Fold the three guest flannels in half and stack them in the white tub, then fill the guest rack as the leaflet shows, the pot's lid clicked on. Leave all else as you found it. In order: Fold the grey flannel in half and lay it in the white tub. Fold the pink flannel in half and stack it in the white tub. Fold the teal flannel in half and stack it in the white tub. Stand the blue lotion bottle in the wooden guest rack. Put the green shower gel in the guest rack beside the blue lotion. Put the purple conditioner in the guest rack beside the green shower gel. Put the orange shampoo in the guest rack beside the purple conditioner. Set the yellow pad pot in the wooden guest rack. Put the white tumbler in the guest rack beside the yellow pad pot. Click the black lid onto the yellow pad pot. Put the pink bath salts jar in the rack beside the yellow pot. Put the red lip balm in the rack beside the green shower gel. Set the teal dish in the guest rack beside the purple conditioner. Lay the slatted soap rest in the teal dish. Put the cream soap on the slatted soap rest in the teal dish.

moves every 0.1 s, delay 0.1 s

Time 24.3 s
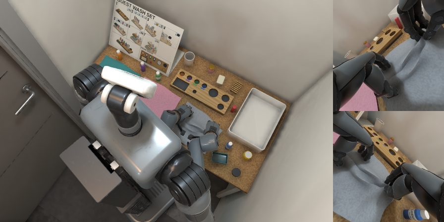C570 R549842348500600500536500593002t519543620i525562625m506561626r487554622e529770240 L519850369501600501434501425063t516494623i527416624m506412624r484415621e417775351

Lt500494500i499506500r500505500
Lt500494500i499505500m500505500r500505500
Li499505500r500505500
Lt501494500m500505500r500505500
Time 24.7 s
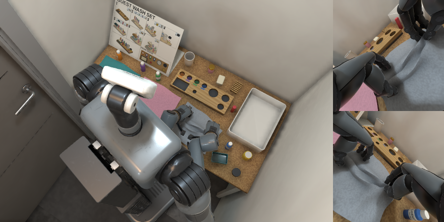C570 R549842348500600500536500593002t519543620i525562625m506561626r487554622e529770240 L519850369501600501434501425058t516491623i527419624m506413624r485421621e417775351

Lt501494500i500505500m500501500r500505500
Lr500505500
Lt500494500i500505500r500506500
Lr500506500
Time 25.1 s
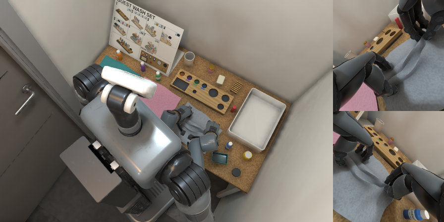C570 R549842348500600500536500593002t519543620i525562625m506561626r487554622e529770240 L519850369501600501434501425055t516489623i526421624m506413624r485427621e417775351

L498504499t500494500m500500501r500506500
Lr501506500
Li500501500r501506500
L498503499t501494500r501506500
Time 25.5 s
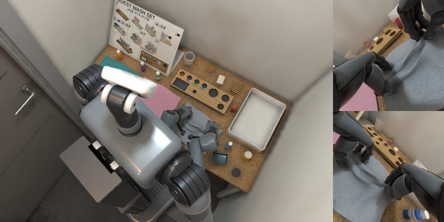C570 R549842348500600500536500593002t519543620i525562625m506561626r487554622e529770240 L519850369501600501434501425053t516487623i526422625m506413625r486436621e417775351

Lr501506500
Lt501495500i500501500r501506500
L499504500t500495500r501506500
Lr501506500
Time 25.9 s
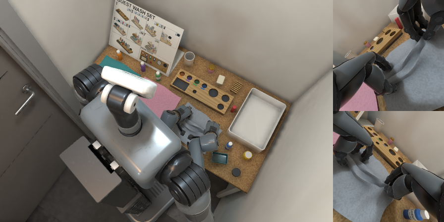C570 R549842348500600500536500593002t519543620i525562625m506561626r487554622e529770240 L519850369501600501434501425052t516485624i526421625m506412625r487443621e417775351

L499503500t500494500r501506499
Lt501488498i499507499m500504499r498480500
Lt502475495i499514498m500508499r498476500
Lt504464489i498521496m500512498r498480500
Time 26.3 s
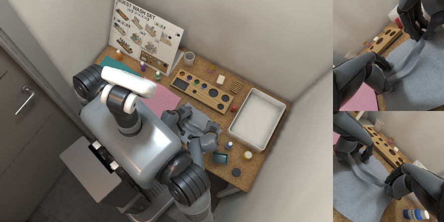C570 R549842348500600500536500593002t519543620i525562625m506561626r487554622e529770240 L519850369501600501434501425039t517475622i526425624m506414624r485431622e417775351

L498503499t503470490i498520496m500513499r500495499
Lt502481492i499517495m500513498r500504500
L498503498t502488496i499516496m500510499r501507500
Lt502488496i499517495m500509499
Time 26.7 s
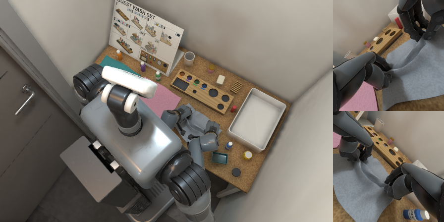C570 R549842348500600500536500593002t519543620i525562625m506561626r487554622e529770240 L519850369501600501434501425008t518454617i525433623m506426623r485427621e417775351

L498503499t502487495i498519495m500506499r500505500
Lt502486494i498520494m500506499r500505500
Lt503485494m500506499r500505500
Lt503484493i498521493m500506499
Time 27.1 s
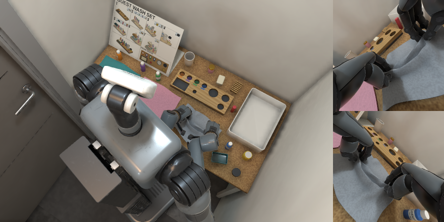C570 R549842348500600500536500593002t519543620i525562625m506561626r487554622e529770240 L519850370501600501434501425004t518454618i525434624m506431623r486434622e417775351

Lt503484492m500507498r500503499
Lt503483492i498522493r500503499
L498503499i498522492m500507498r500503499
R500499500 L497501498i498523492r500503500
R501497500 L497497498t503482491m500507498
R501496500 L497492498r500503500
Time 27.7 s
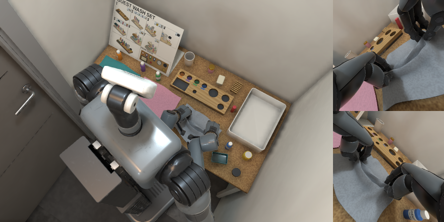C570 R549841348500600500536500593002t519543620i525562625m506561626r487554622e529769239 L519849369501600500434501425004t518454619i525434625m506433623r486437621e416775351

R500495500 L498487498m500507498
R500495500 L498484498t503481490i498523491
R500494500 L498483498
R500492500 L498483499i498524491
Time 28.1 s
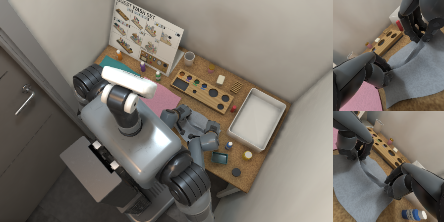C570 R549839348500600500536500593002t519543620i525562625m506561626r487554622e530769239 L518844368500600500434500425003t518454619i525434625m506433624r486438622e414774350

R500491500 L498482499
R500490501 L499482500m500507497r500502499
R500488501 L499482500
R500485502 L499482501t503480490
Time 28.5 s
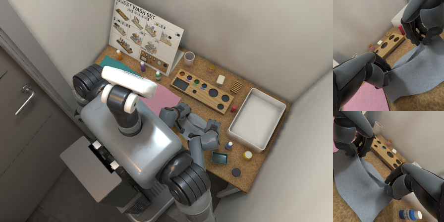C570 R549835348500600500536500593002t519543620i525562625m506561626r487554622e531768238 L517836368500600500434500425003t518454619i525435625m506433624r486438621e412774349

R500484502 L499483502r500502500e497499503
R500483502 L499483502e497499504
R500483502 L499482502
R500482502 L499482502
